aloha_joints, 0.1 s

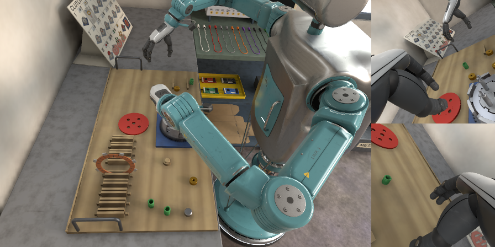R joints 98 66 -87 111 76 -58 24, 535 -271 971, 0 0 -100, 91 42 0, 79, tips 15 0 124, 24 94 125, 6 94 125. L joints 82 51 -67 107 98 -45 -11, 518 96 1013, 7 -36 -93, -47 81 -35, 10, tips 15 -28 125, 15 -63 125, 6 -44 74. Torso joints 260. Base. Camera 508 676 1552, -8 -69 -72, -100 4 8
[1.430, 0.897, -1.178, 1.875, 1.710, -0.792, -0.188, 0.10, 0.015, -0.028, 0.125, 0.015, -0.063, 0.125, 0.006, -0.044, 0.074, 1.710, 1.149, -1.511, 1.931, 1.329, -1.004, 0.411, 0.82, 0.015, 0.000, 0.124, 0.024, 0.094, 0.125, 0.006, 0.094, 0.125, 0.260, 0.000, 0.000, 0.000]

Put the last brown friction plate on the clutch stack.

[1.432, 0.953, -1.203, 1.957, 1.519, -0.715, 0.093, 0.08, 0.015, -0.029, 0.125, 0.015, -0.061, 0.125, 0.005, -0.044, 0.074, 1.710, 1.148, -1.512, 1.931, 1.328, -1.005, 0.411, 0.82, 0.015, 0.000, 0.124, 0.024, 0.094, 0.126, 0.006, 0.094, 0.125, 0.260, 0.000, 0.000, 0.000]
